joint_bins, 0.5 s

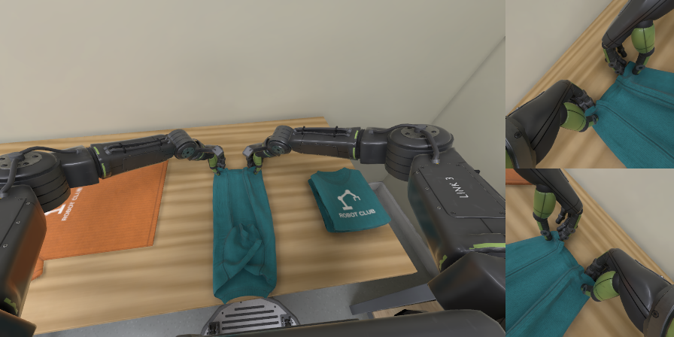R joints 80 24 -106 75 69 -36 42, 579 -52 17, -12 10 -99, 91 41 -7, 13, tips 15 31 125, 21 58 126, 4 61 125, -12 62 121, -28 62 109. L joints 79 27 -104 74 74 -35 36, 584 75 18, -13 -12 -98, -91 41 7, 11, tips 15 -33 125, 21 -59 126, 4 -61 126, -12 -62 121, -28 -61 109. Torso joints 429. Base. Head -5 50. Camera 101 -7 593, 64 -6 -77, -9 -100 0

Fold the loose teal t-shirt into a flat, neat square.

128 130 128 132 125 128 131 1 127 135 128 128 121 127 128 122 128 128 122 128 128 122 128 128 130 128 132 125 128 131 0 128 121 128 128 136 127 128 135 127 128 133 128 128 134 128 128 128 128 128 128 128
